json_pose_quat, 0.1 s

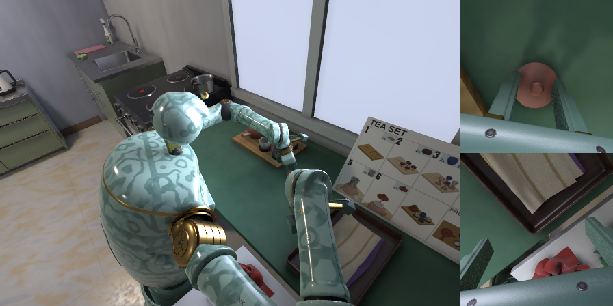R 395 -308 940, 9 -1 -100, -21 -98 -1, 110. L 596 24 811, 31 -15 -94, -40 -92 2, 38. Base. Camera 145 -549 1519, 23 74 -64, 91 -39 -12
{"right": {"position": [0.395, -0.308, 0.940], "rotation": [0.002, 0.993, -0.107, 0.047], "gripper": 0.110}, "left": {"position": [0.596, 0.024, 0.811], "rotation": [0.042, 0.965, -0.198, 0.168], "gripper": 0.038}, "base": [0.000, 0.000, 0.000]}

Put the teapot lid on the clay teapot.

{"left": {"position": [0.595, 0.024, 0.812], "gripper": 0.026}}
